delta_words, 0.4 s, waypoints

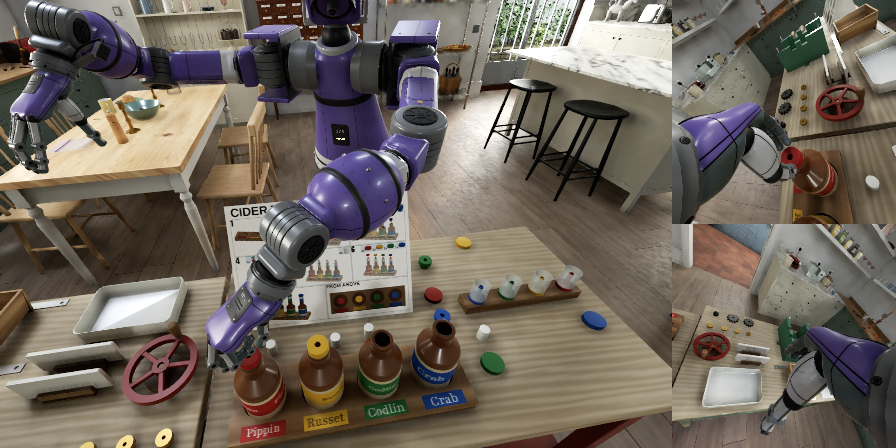R -518 233 537, 0 100 0, -36 0 -93, 96, tips 15 -12 123, 21 106 124, 4 106 125, -13 107 122. L -157 442 246, 0 100 0, 82 0 57, 29, tips 15 -25 124, 24 -68 126, 6 -69 126, -10 -40 65. Base. Camera 643, -2 62 78, 100 4 0

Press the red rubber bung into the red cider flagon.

R right 0t500500500 L up 3 tipaway 0 close 13t500493500i500506500m500508500r500500501
